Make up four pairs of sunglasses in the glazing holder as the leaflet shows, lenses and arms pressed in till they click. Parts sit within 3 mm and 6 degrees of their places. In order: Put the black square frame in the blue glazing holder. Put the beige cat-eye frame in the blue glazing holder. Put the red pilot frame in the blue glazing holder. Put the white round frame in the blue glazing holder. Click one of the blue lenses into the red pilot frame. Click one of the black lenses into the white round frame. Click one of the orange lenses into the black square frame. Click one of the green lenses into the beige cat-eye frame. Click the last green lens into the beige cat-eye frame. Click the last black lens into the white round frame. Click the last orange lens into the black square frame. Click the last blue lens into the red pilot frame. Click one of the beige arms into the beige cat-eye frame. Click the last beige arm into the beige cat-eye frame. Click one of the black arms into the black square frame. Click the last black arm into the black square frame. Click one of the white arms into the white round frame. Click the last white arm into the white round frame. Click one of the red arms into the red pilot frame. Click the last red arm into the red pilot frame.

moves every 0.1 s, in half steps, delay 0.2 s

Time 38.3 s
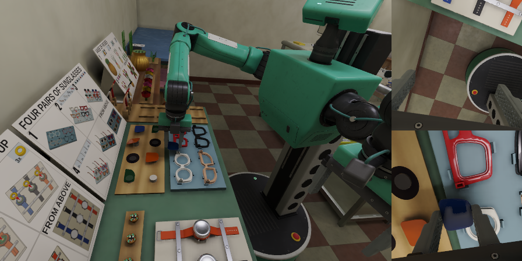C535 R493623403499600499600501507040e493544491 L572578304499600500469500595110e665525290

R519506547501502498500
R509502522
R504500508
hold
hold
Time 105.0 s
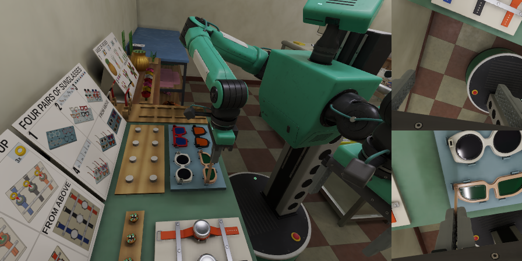C535 R526605366500600500488500599004e503535455 L572578304499600500469500595110e664525290

hold
R501492503
R499470502
R499446502500500500507e509472503
R495438507e509466510
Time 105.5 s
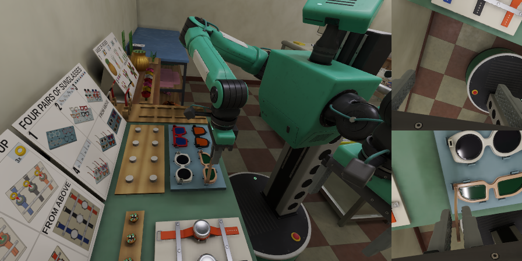C535 R526604366500600500488500599015e503534455 L572578304499600500469500595110e665525290

R488444517
R465462538
R439484561
R418494579
R410496589
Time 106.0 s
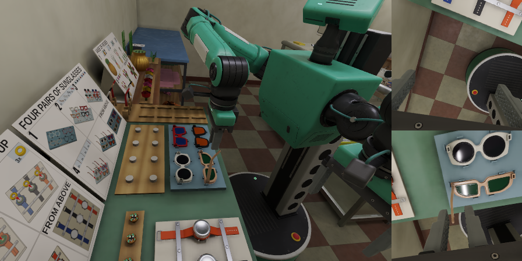C535 R522591370500600500488500599022e504527461 L572578304499600500469500595110e664525290

R409496592e477512592
R407496592e484508590
R407496592e489510588
R407496592e492514580
R407496592e496516575
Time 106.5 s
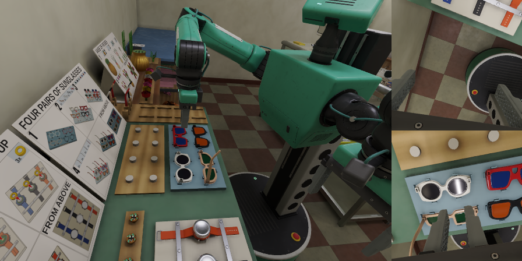C535 R498590392500600499488501599022e497530486 L572578304499600500469500595110e665525290

R407496592
R407498592
R405500591
R407502592
R407506592e504514542
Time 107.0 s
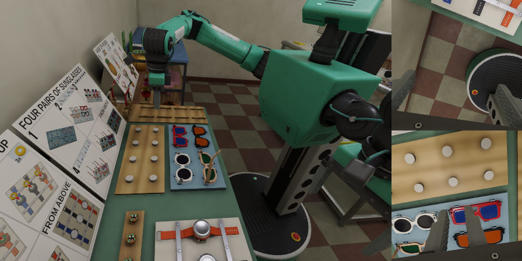C535 R472590417500600499488501599022e496534507 L572578304499600500469500595110e665525290

R407508592
R408506590
R407508592
R407508592
R407508592
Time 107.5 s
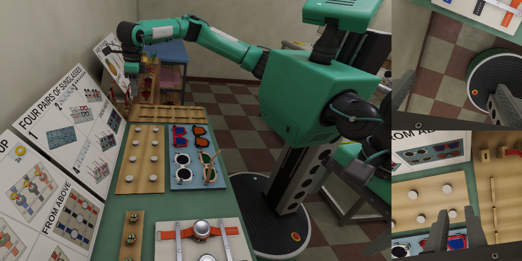C535 R444592443500600499488501599022e497541521 L572578304499600500469500595110e665525290

R408506588e493512489
R414506584
R425504573
R444504554
R464500534
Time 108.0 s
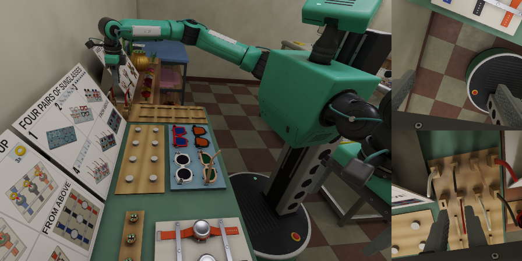C535 R421594465500600499488501599022e496544520 L572578304499600500469500595110e665525290

R484500515
R497498503502500501500
hold
hold
R503514499
